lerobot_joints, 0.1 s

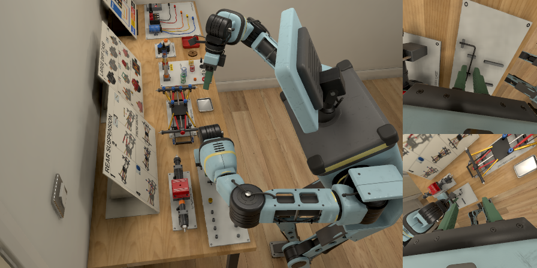R joints 144 62 -74 110 -68 102 -107, 452 -283 305, 19 21 -96, -28 -92 -26, 56. L joints 121 0 -94 84 -89 86 -4, 466 -79 34, -2 0 -100, -100 -3 2, 16. Torso joints 344. Base. Camera 603 755 1147, -8 -68 -73, -99 12 0
{"right_j1.pos": 143.8, "right_j2.pos": 61.6, "right_j3.pos": -74.3, "right_j4.pos": 109.8, "right_j5.pos": -68.0, "right_j6.pos": 101.9, "right_j7.pos": -106.8, "right_grip.pos": 51, "left_j1.pos": 120.7, "left_j2.pos": 0.1, "left_j3.pos": -93.9, "left_j4.pos": 83.9, "left_j5.pos": -89.3, "left_j6.pos": 86.3, "left_j7.pos": -4.4, "left_grip.pos": 15, "t1.pos": 343.6, "forward.pos": 0.0, "left.pos": 0.0, "turn_left.pos": 0.0}

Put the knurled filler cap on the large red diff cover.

{"right_j1.pos": 143.8, "right_j2.pos": 61.5, "right_j3.pos": -74.3, "right_j4.pos": 109.8, "right_j5.pos": -68.0, "right_j6.pos": 101.9, "right_j7.pos": -106.8, "right_grip.pos": 51, "left_j1.pos": 122.5, "left_j2.pos": 2.7, "left_j3.pos": -92.4, "left_j4.pos": 86.5, "left_j5.pos": -87.7, "left_j6.pos": 87.8, "left_j7.pos": 3.0, "left_grip.pos": 15, "t1.pos": 343.7, "forward.pos": 0.0, "left.pos": 0.1, "turn_left.pos": 0.0}
